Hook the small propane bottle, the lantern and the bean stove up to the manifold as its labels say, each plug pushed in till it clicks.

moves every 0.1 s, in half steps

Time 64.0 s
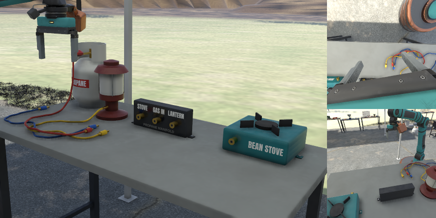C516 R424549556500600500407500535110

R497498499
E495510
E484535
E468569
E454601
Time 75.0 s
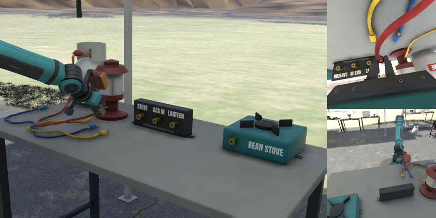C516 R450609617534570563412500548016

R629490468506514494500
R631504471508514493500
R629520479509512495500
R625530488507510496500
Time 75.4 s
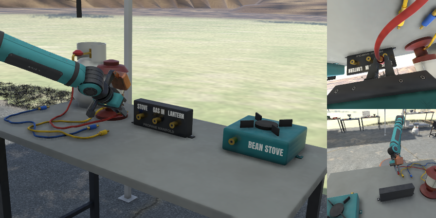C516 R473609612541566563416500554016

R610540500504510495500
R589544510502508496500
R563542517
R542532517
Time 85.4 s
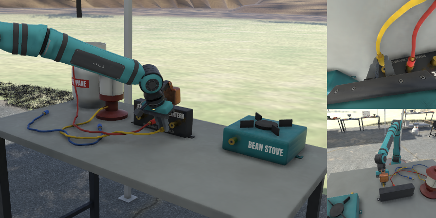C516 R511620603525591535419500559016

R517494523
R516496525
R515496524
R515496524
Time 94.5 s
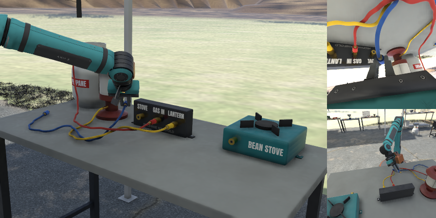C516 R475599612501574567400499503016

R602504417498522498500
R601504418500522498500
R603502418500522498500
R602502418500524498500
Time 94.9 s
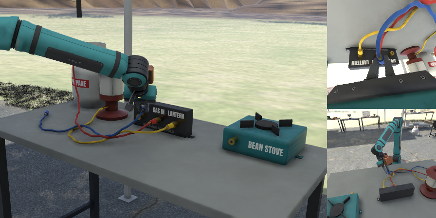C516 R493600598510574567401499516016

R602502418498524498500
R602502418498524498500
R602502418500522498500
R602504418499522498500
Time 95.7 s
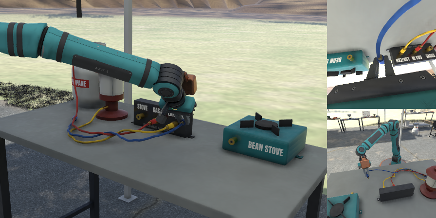C516 R530602569528574561409499542016

R606524435499522498500
R610536451499520498500
R607548466499518498500
R596556485499514498500
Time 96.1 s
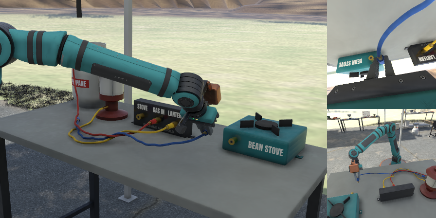C516 R549608560536574557415499553016

R577558498499510498500
R555548507
R537534508501504497500
R521516505
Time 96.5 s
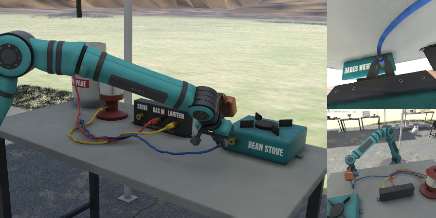C516 R561618560539574555418500558016

hold
R499498498500500500500
hold
hold
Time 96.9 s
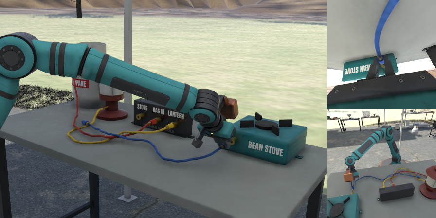C516 R562619561539574555419500558016

hold
hold
R497494500
hold
hold
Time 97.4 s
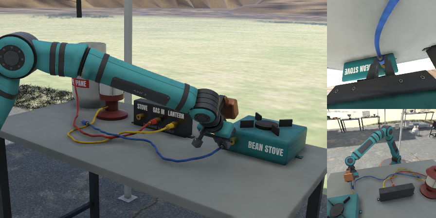C516 R562619561539574555419500558016

R505496507500498500500
R510498515
R515498521
R515498524
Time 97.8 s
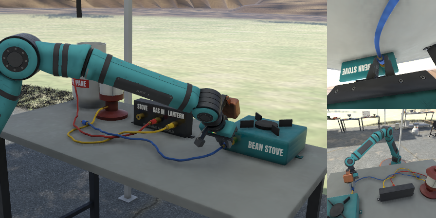C516 R564619563539574555418500558016

R513496522
R513498522
R515496521
R513494522502498499500
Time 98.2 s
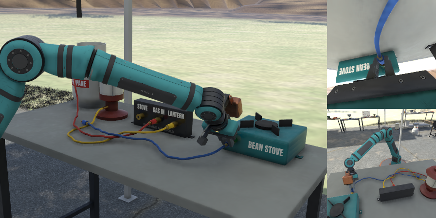C516 R566619566538575554418500557016

R515496524
R514496524
R513496522
R514496524
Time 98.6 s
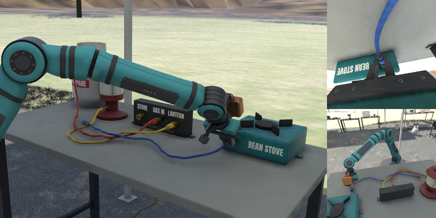C516 R567619567537576554418499557016

hold
R514496520
R509496513
R501496504
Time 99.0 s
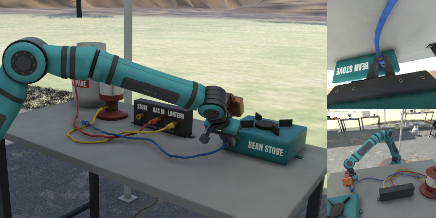C516 R568619568538575554418500557016

R497496500
R493496497
hold
hold
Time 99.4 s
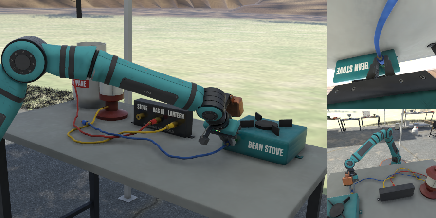C516 R568619568539574555418500558016

hold
R496494501500498500528
R496490501
R490472493500496500500
R485448482501494502500
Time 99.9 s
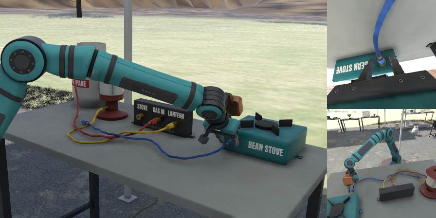C516 R567618568539574555418500557044

R474416469500492500500
R460394467500490500500
R428394478502482499500
R397408495502476499500
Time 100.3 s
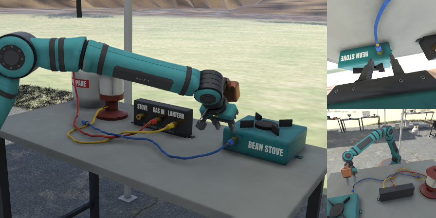C516 R561603563535574557415500552044

R370440518502470499500
R356468537500468500500
R350490548501468502500
R345496551501468502500
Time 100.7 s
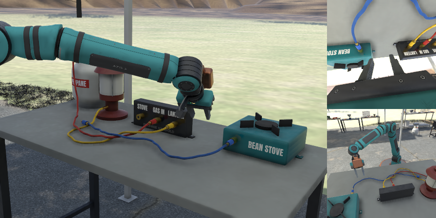C516 R538595568525573563407501536044

R344498551503466501500
R344498552502466499500
R344498552502466501500
R343498551500468502500
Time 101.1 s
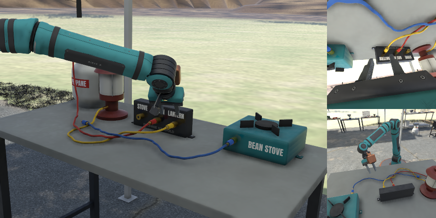C516 R511595577512573568401501517044

R344498549500466502500
R345500549502466502500
R345502550502466502500
R345504550502466502500
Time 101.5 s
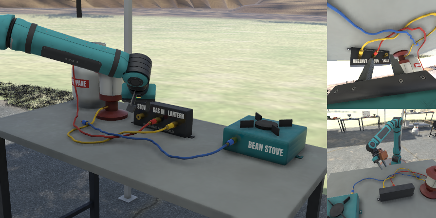C516 R484595586498572569400500497044

R345508550500466500500
R344512548502466500500
R345516549502468500500
R347520548502468502500
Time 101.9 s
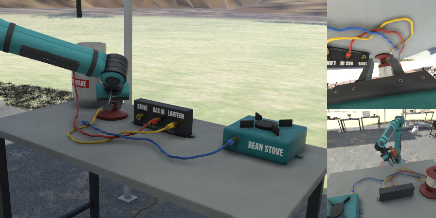C516 R458597595485572568403501478044

R348526547502468502500
R352530546501468502500
R364530542501470503500
R381528536502474501500
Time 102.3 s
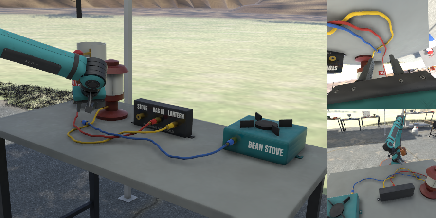C516 R432602603472571565408500460044

R407524527500480500500
R433518519500486500500
R461510509499492502500
R482504504
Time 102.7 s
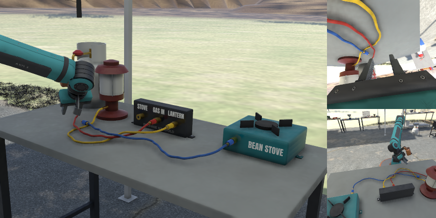C516 R419606607466571562413500451044

hold
hold
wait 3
R500498500
R500500500
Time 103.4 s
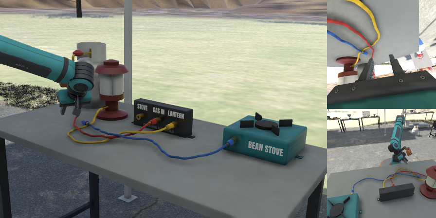C516 R419606607465571561413500451044

hold
hold
hold
R505500516500498500500
R512504536498496499497
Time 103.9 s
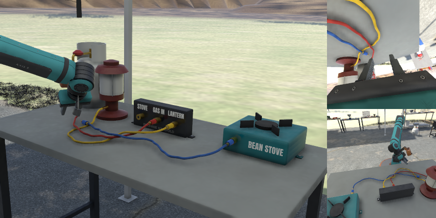C516 R419606608465571561413500451044

R522510563497492498500
R527514580496490495500
R533520594494488494500
R535522599494488494500
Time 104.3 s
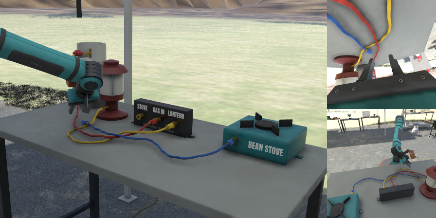C516 R424609620463573557416500446041

R533524593495490497500
R528522581498492496497
R521518561498494496500
R513514544498494496500
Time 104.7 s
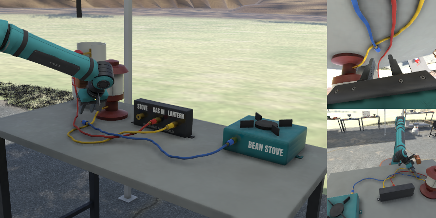C516 R429614635462576553419500441038

R507508525
hold
hold
hold
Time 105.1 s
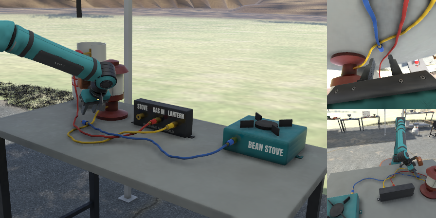C516 R430615639461577551420500440038

hold
hold
hold
R494508505500498500496
R490522510498496499491
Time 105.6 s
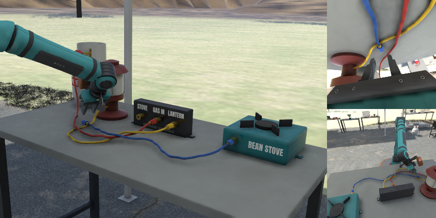C516 R430616639461577551420500439029

R484538518497494498500
R480548520495492496500
R478550521
R481548518498496499500
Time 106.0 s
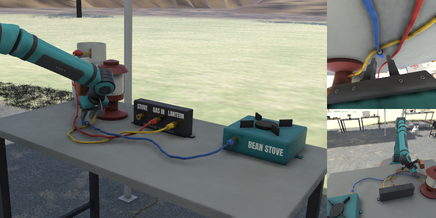C516 R427624643461578548423500436029

R485540516498498499500
R488530511498498499497
R492516506500500500497
R494504501500500500500
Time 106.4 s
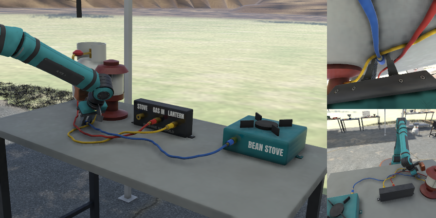C516 R426629645460579547423500436026

R497500497
R498498499500500500474
hold
hold
hold
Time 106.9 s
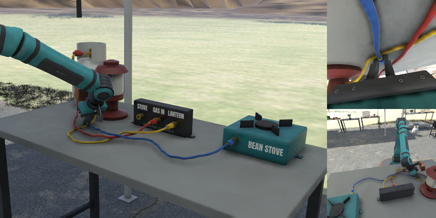C516 R426630645460579547423500436016

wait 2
R503472497500504500500
R509442495500510500500
R524406486501522498500
R540390478503538500500
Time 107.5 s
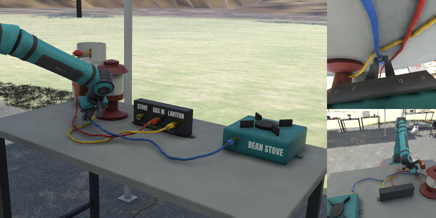C516 R427622644463579549420500440016

R561402468504554501500
R577430460504568501500
R587464454504576500500
R588486450504578500500
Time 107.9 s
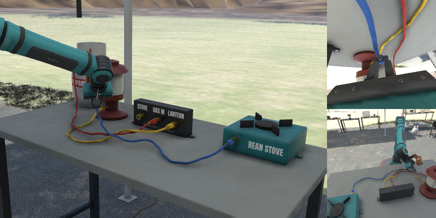C516 R440608638482577561404500473016

R587500448506578500500
R589506447506578499500
R592512450504580496500
R597518455504578496500
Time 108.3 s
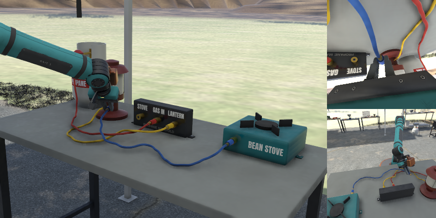C516 R456609629512575565402499519016

R596532471503570495500
R593544489503560497500
R575548506501542497500
R553542514499526498500
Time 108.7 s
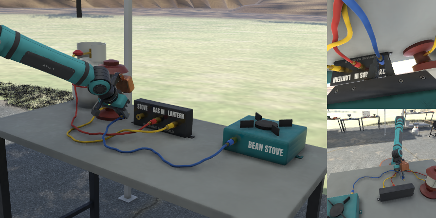C516 R472616626536573558416500554016

R528524511499512498500
hold
R500500500
hold
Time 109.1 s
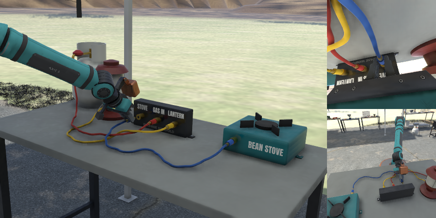C516 R476619627540573555419500558016

hold
R506500508
R512500516502502499500
R516500523
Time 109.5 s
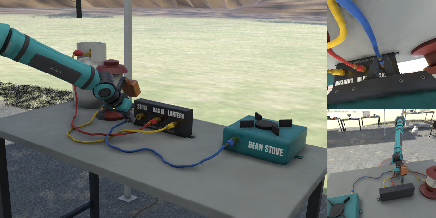C516 R477620629540573555419500559016

R516500523
R515496521
R514496522
R514496522
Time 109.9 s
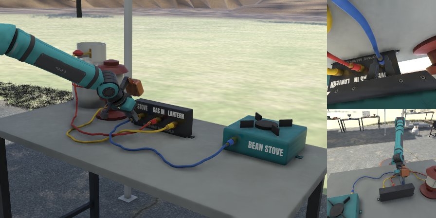C516 R480620633540573555419500559016

R514498522
R515498524
R514498522
R516498523
